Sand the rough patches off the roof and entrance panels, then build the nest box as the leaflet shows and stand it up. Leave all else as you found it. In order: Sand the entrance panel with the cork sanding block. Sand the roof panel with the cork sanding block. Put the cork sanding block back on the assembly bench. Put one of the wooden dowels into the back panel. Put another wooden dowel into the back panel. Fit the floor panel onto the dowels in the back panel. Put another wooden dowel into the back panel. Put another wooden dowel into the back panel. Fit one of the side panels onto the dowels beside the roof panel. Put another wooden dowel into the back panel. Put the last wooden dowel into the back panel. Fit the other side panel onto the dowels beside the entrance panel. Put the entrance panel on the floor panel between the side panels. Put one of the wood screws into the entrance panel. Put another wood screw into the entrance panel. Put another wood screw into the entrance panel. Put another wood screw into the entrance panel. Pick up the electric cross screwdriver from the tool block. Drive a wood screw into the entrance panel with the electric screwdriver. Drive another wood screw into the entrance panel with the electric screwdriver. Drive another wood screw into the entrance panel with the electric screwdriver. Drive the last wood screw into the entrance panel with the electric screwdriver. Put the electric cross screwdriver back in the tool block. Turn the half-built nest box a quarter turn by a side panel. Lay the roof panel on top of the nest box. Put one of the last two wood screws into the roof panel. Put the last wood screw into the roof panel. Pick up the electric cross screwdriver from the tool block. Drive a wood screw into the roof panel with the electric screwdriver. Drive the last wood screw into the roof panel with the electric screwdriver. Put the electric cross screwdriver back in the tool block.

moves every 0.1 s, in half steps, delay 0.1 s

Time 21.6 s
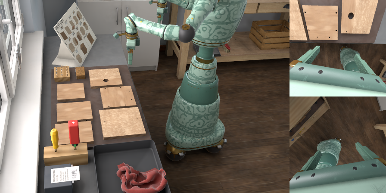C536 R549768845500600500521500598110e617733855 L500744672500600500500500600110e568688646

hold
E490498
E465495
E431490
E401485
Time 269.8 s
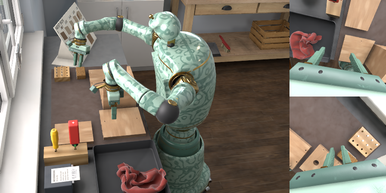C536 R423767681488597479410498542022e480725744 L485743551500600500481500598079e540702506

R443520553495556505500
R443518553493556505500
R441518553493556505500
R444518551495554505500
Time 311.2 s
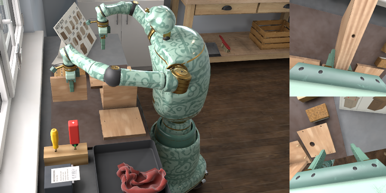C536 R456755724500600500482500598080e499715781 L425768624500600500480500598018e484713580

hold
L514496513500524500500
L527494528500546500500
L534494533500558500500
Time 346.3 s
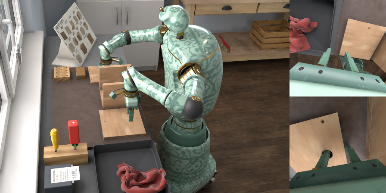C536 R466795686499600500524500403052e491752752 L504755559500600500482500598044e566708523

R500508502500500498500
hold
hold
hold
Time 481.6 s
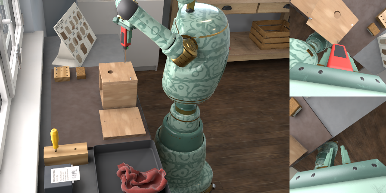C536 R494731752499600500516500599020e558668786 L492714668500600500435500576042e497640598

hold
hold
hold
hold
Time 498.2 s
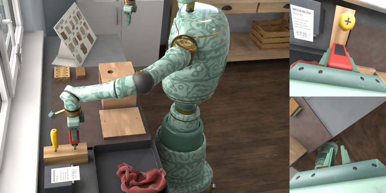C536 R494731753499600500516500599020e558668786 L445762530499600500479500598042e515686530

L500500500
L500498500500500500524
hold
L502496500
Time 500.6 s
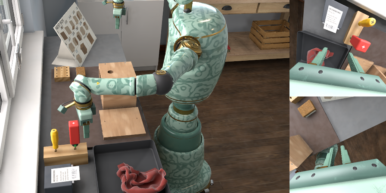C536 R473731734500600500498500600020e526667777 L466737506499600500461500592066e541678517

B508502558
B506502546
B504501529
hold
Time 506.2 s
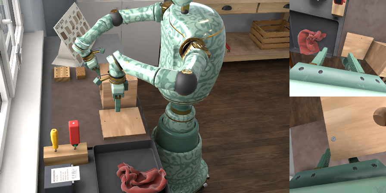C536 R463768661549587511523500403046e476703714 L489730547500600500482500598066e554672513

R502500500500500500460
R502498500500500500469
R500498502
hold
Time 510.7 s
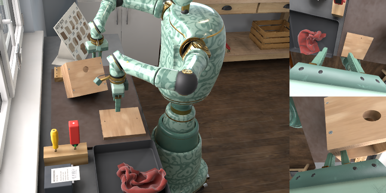C536 R456747658497600509409501459018e476678722 L490730547500600500482500598066e554672513

R504522440492528498500
R503526444490520500500
R504528452490512500500
R502530462490506500500
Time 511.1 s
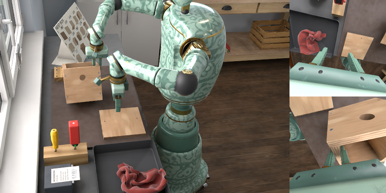C536 R458750643499600506403501476018e474680709 L490730547500600500482500598066e554672513

R504530470490502500500
R502528478
R503524484494502501500
R503516486494502501500
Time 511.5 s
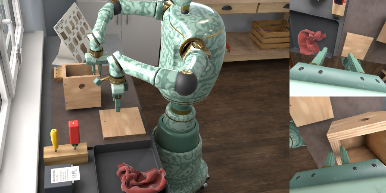C536 R459755636500600502403501477018e474684704 L489730547500600500482500598066e554672513

R502510490494502501500
R503504496
hold
hold
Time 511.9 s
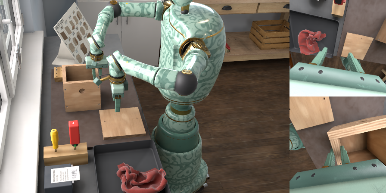C536 R459757634501600501402501478018e474685703 L489730547500600500482500598066e554672513

R499498504
hold
R499504504500500502528
hold
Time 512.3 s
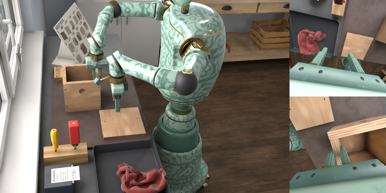C536 R459758634500600501402501478018e474686703 L489730547500600500482500598066e554672513

hold
R499500506498502502500
hold
hold
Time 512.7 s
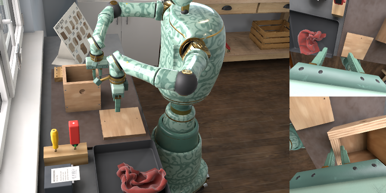C536 R459758634500600501402500478033e474686703 L489730547500600500482500598066e554672513

hold
hold
R500496500
R502470500
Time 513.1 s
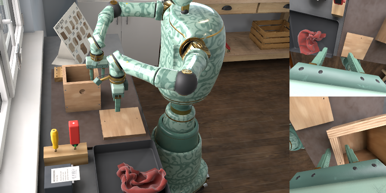C536 R459758635500600500402500479046e474686704 L489730547500600500482500598066e554672513

R502442500
R502428500
R502430500
R502454500
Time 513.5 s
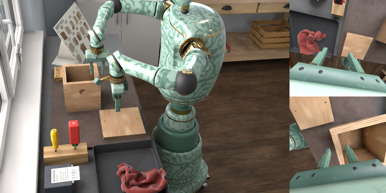C536 R459746635499600500402499479046e474680705 L489730547500600500482500598066e554672513

hold
hold
hold
R514482493499516496524 L505510515506500501504
R526470485498534491500 L512526533512500502500
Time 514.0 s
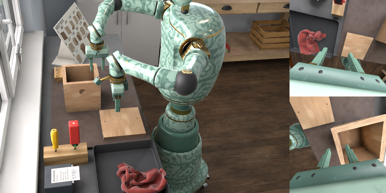C536 R459742634500600500402500480046e474675705 L489730548499600501482499598067e554672513

R535484478498548489500 L516562544516500503500
R540512475498554487500 L517596548518498504500
R540528471497556485500 L516614550520498504500
R540528471496556487500 L516616550522500504500
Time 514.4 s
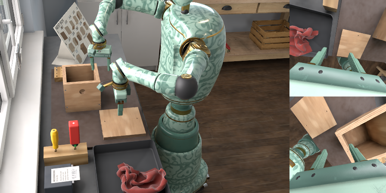C536 R467741630507600497401507515070e475673701 L492746557498599512481488597070e554680512

R540526473495558487500 L518616553522500504500
R540526473494556489500 L516614550520498504500
R538528471492556488500 L515616548517498506500e480544506
R538526471492558488500 L513608539515500505500
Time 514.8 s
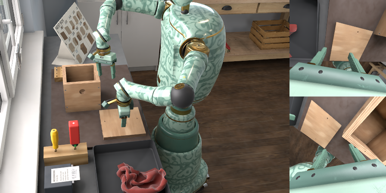C536 R475747624513599490417516553070e475674699 L496770567496597526481474595070e551690513

R538526471490558490500e501496494 L509570524511500504500
R537528471489556492500
R537534471489556492500
R537544471489556492500
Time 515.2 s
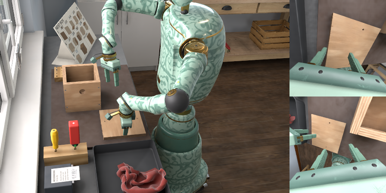C536 R482753618512597480443524578070e475673697 L498782572494595532481467593070e549694514

R532572474489552492500 L500500500
R527600479491544494500
R515618489495526497500
R505618495496510499500
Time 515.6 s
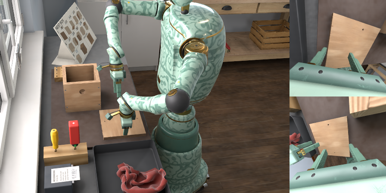C536 R489770612507595469479532592070e476683690 L498782572494595532481467593070e549694514

R500580500
R498530502500500502500
R500502502
hold
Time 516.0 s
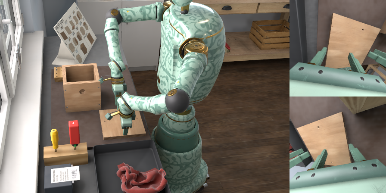C536 R489784612507594468481533593070e476690689 L497782572494595532481467593070e549694514

R500502502 L500502500
R506518501500498500500 L502518502500498500500
R512532502 L501534504500496500500
R510534502500498500500 L502534502
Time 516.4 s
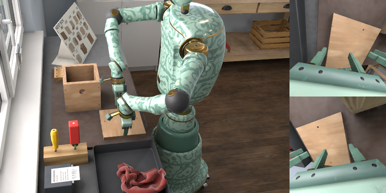C536 R490786612507594468480533592070e476693688 L498785572494595532480467592070e548696515

R504526501 L502526502
R503514495 L500514508
R505504487 L497504516
R504500480 L496498518
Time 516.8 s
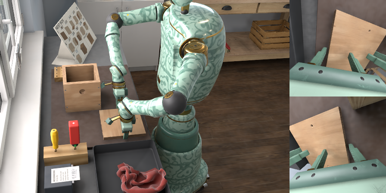C536 R491791612507594468480533592070e477696687 L498789573493595532480467592070e547697515

R506498483 L496498518
R505498485
R505498485 L497498516
hold
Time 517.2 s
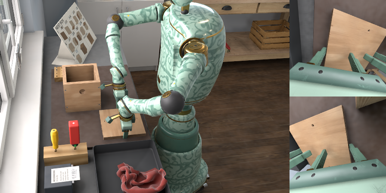C536 R491791610507595471480530593072e478696685 L497790574494595530479470593072e545698516

hold
R505486485 L497488516
R505472485 L497474516
R507452487 L499452516
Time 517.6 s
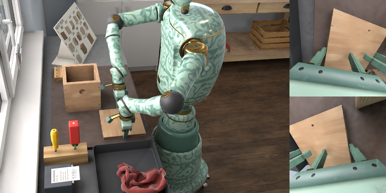C536 R491790610506595471480530593072e477694685 L497789574494595529479470593072e545697516

R509436487 L499436516
R509426485 L499428516
R507424485e498446508 L499428516
R507424485e498450510 L499428516
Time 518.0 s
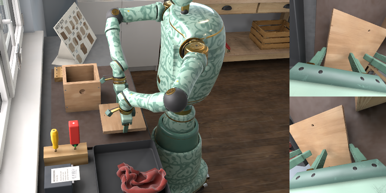C536 R491778610506596471480530593072e476684686 L497776574494596529479470593072e549691514

R509424485e500454512 L499426516e513470495
R511426488 L499426516
R507422485 L497424516
R509424485 L499426516
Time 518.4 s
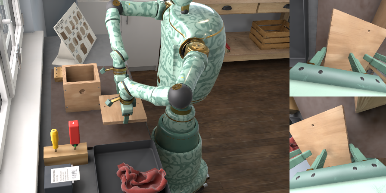C536 R491763610506596471480529593072e477674689 L497762574494596529479470593072e552685513

R509424485 L499428516
R509424485492498498500 L499428516
R509424487 L498426518
R509424485 L499426516
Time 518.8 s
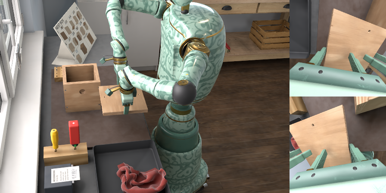C536 R491751610506596472480529594072e478667691 L497749574494596529479471593072e554682512

R509428485 L499430516
R509454485 L499454516
R507480485
R507492485
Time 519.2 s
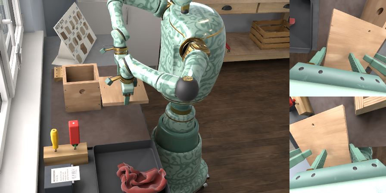C536 R491738610505596472480529594073e479660693 L497737574494596529479471593073e556678512

R507494485493498496507 L499496516508500502507
hold
hold
R495492495 L487496526
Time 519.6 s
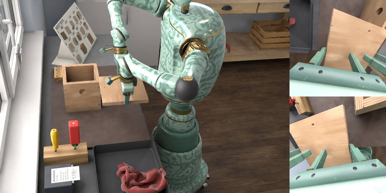C536 R491738610506596472479529594073e479660693 L497737574494596529479471593073e556678512

R480494506 L470496537
R469494514 L460496545
R462494519 L455496550
R457494522 L451496553e438486524
